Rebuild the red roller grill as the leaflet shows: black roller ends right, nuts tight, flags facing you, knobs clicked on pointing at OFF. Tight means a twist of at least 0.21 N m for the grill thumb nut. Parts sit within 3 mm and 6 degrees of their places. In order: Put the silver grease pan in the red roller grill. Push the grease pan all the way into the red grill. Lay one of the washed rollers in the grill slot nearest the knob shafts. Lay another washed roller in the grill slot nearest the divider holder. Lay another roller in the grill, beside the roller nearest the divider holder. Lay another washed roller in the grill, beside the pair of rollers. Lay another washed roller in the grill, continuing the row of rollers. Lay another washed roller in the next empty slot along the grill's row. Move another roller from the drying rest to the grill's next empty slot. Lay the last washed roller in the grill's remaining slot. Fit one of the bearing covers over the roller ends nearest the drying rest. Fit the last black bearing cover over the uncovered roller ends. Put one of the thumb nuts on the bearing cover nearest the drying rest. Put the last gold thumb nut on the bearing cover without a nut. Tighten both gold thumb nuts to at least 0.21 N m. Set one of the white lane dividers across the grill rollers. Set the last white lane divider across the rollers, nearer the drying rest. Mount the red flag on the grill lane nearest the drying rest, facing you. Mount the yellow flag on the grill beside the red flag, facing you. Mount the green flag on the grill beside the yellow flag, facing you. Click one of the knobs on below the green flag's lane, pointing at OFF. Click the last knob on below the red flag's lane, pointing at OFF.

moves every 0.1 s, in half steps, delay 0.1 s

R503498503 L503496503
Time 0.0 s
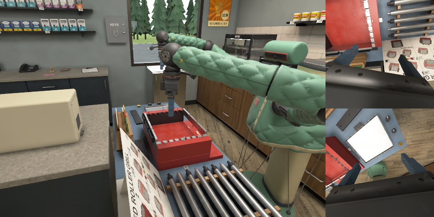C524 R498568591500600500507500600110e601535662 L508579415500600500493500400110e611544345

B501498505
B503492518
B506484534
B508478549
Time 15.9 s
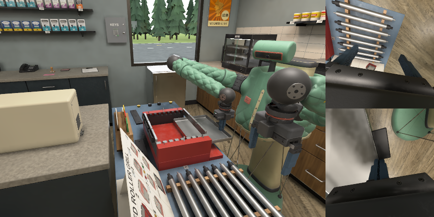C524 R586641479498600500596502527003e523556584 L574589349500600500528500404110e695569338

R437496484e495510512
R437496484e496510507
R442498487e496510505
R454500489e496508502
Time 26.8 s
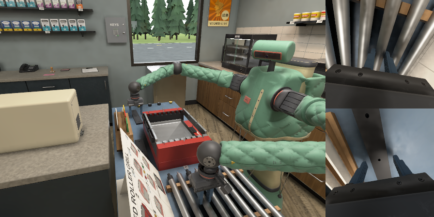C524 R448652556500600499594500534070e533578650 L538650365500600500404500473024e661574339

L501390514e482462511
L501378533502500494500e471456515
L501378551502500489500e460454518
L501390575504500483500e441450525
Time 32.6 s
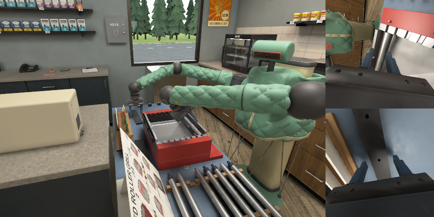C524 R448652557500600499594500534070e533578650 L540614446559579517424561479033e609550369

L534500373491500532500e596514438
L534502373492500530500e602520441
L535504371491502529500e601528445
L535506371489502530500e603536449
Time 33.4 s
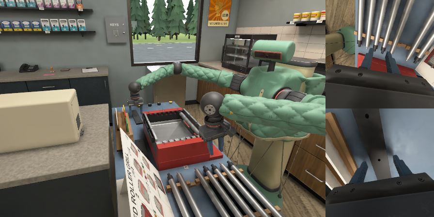C524 R448652556500600499594500534070e533578650 L554617390516599505405517474033e660560342

L526516403492500525500e574546482
L520520435494500516500
L512520462496500510500
L503512484
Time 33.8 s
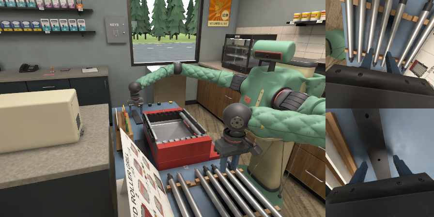C524 R448652556500600499594500534070e533578650 L559622372501600501404501473033e679571338

hold
hold
hold
hold
hold
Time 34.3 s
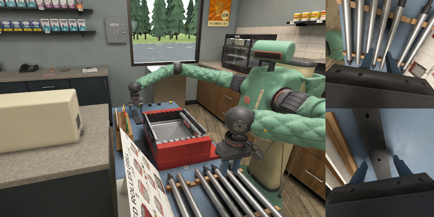C524 R448652556500600499594500534070e533578649 L559623370500600500404500473033e681573337

L502496504
L502494507
hold
hold
hold
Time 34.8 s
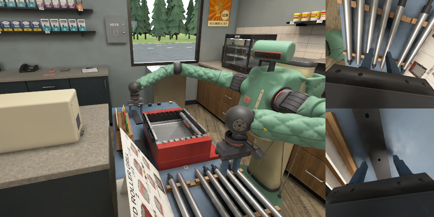C524 R448652556500600499594500534070e533578649 L559622371500600500404500474033e681573337

L500522503
L502550504
L503578503
L503592503500498500500e483516498
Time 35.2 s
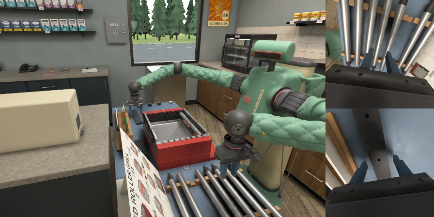C524 R448652556500600499594500534070e533578649 L559628371500600500404500473033e681574337

L505582504e482508500
L503556503
L503536503
L502524501
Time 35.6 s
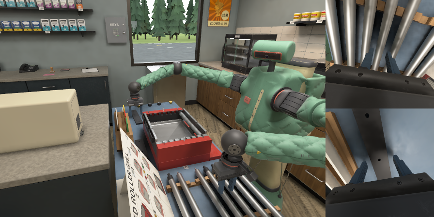C524 R448652556500600499594500534070e533579649 L559645371500600501404501473033e680578336

L502518501
L500518503
L500510503
hold
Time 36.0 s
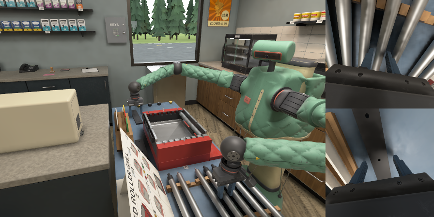C524 R448652556500600499594500534070e533579649 L559651371500600501404500473033e680579336

hold
L503496503499500502467
L502496501
L502496501500500500500
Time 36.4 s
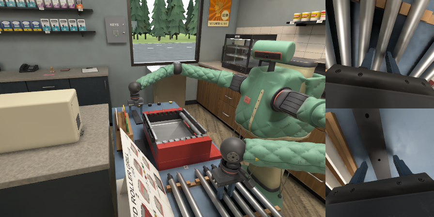C524 R448652556500600499594500534070e533579649 L559652371500600500404500473033e680580336

hold
hold
hold
L502474501
L502448501
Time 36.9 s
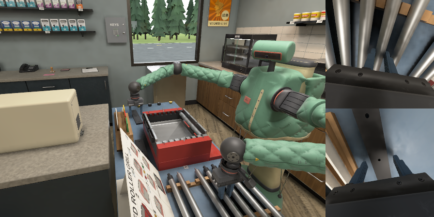C524 R448652556500600499594500534070e533579649 L559651371500600500404500473024e680580336

L499420507e486476504
L495400512499500502500e482468505
L487388521498500506500e478462507
L475382534498500509500e465458509
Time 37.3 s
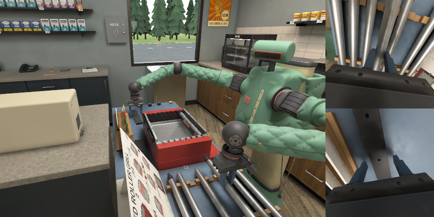C524 R448652556500600499594500534070e533578650 L558634372499600500404499473024e681576337

L461392551497500513500e453454512
L448406566496500517500e446450514
L437426581493500520500e435448517
L431446591492500525500e426452521
